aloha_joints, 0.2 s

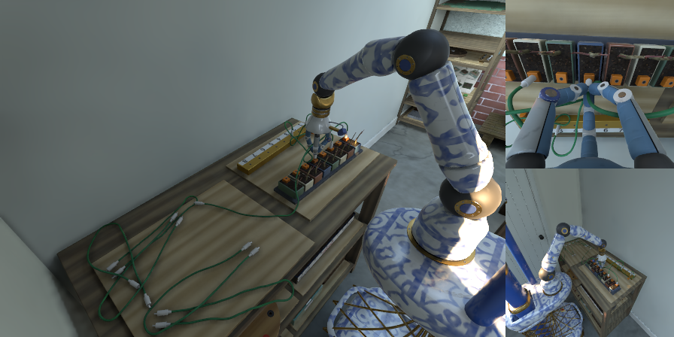R joints -11 29 -28 100 16 54 -83, 518 -85 949, 1 0 -100, 51 86 0, 2, tips 0 -12 145, 7 2 146, -7 3 146. Torso joints 522. Base. Camera 96 661 1537, 55 -55 -63, -72 -69 -3
[-0.189, 0.510, -0.485, 1.752, 0.282, 0.941, -1.443, 0.02, 0.000, -0.012, 0.145, 0.007, 0.002, 0.146, -0.007, 0.003, 0.146, 0.522, 0.000, 0.000, 0.000]

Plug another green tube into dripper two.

[-0.187, 0.518, -0.482, 1.756, 0.285, 0.934, -1.445, 0.00, 0.000, -0.004, 0.141, -0.007, -0.004, 0.138, 0.008, -0.004, 0.138, 0.521, 0.000, 0.000, 0.000]
